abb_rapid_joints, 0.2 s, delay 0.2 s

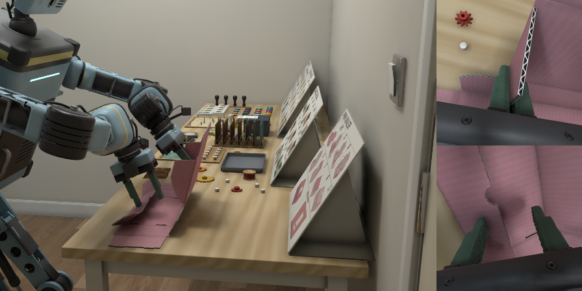R joints 104 22 -100 116 51 -84 7, 450 -44 49, 38 1 -92, 92 2 38, 55. L joints 93 29 -82 114 31 -90 82, 544 91 105, 63 2 -77, 2 -100 0, 3. Torso joints 413. Base. Camera 830 -1364 533, -14 96 -24, 99 15 0
T_ROB_R: MoveAbsJ [103.9,22.2,-100.2,115.7,50.8,-84.0,7.5], vmax, fine, tool0;
T_ROB_R: g_MoveTo 55.4;
T_ROB_L: MoveAbsJ [93.0,29.2,-81.8,113.8,31.3,-89.8,82.1], vmax, fine, tool0;
T_ROB_L: g_MoveTo 2.5;
Set_torso [412.7];
Set_base [0.0,0.0,0.0];

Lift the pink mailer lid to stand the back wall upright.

T_ROB_R: MoveAbsJ [103.3,22.0,-100.9,115.4,49.6,-83.7,7.9], vmax, fine, tool0;
T_ROB_R: g_MoveTo 56.4;
T_ROB_L: MoveAbsJ [95.6,27.0,-79.6,103.0,41.1,-85.9,74.8], vmax, fine, tool0;
T_ROB_L: g_MoveTo 0.0;
Set_base [0.1,0.0,0.0];
